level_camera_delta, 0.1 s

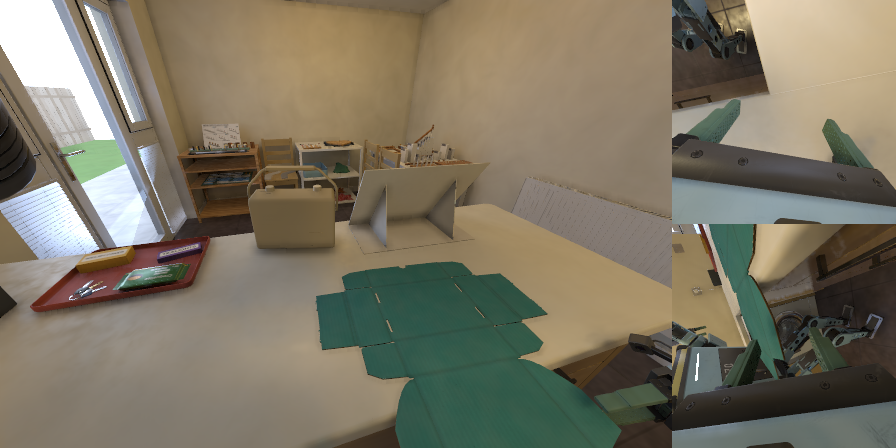R 437 440 169, -88 47 -1, 47 88 7, 65. L -526 185 -42, 0 100 0, -99 0 17, 110. Base. Head 10 29. Camera 441, 0 49 87, 100 0 0

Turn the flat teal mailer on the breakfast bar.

R479498494
